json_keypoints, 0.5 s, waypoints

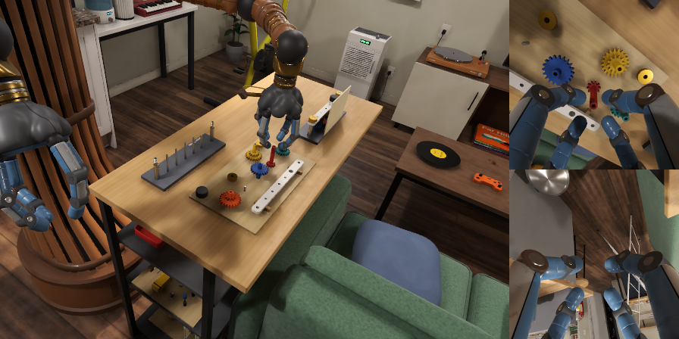R 612 -436 249, 54 -19 -82, 84 23 49, 49, tips 0 -35 179, 34 0 179, 0 34 179, -34 0 179. L 741 164 110, 0 0 -100, -97 23 0, 37, tips 0 28 179, 28 0 179, 0 -28 179, -28 0 179. Camera 1039 -658 703, -30 71 -64, 88 47 11
{"right": {"points": [547.1, -413.1, 347.1, 582.8, -444.5, 231.6, 640.7, -428.3, 265.8], "thumb": [0.0, -34.6, 179.2], "index": [33.7, -0.1, 179.0], "middle": [0.0, 34.2, 179.0], "ring": [-34.2, -0.1, 179.0]}, "left": {"points": [741.0, 164.3, 229.6, 713.1, 170.7, 109.6, 768.5, 157.8, 109.5], "thumb": [0.0, 28.1, 178.8], "index": [28.4, 0.0, 178.9], "middle": [0.0, -28.4, 178.9], "ring": [-28.3, 0.0, 178.9]}}

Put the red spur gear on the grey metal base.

{"right": {"points": [547.7, -413.0, 346.8, 583.4, -444.5, 231.4, 641.1, -428.3, 265.4], "thumb": [0.0, -34.5, 179.2], "index": [34.3, -0.1, 179.4], "middle": [0.0, 34.3, 179.4], "ring": [-34.3, -0.1, 179.4]}, "left": {"points": [743.5, 164.7, 201.8, 724.7, 168.8, 81.8, 761.9, 160.2, 81.7], "thumb": [0.0, 18.1, 178.8], "index": [18.8, 0.0, 179.1], "middle": [0.0, -18.8, 179.1], "ring": [-18.7, 0.0, 179.0]}}
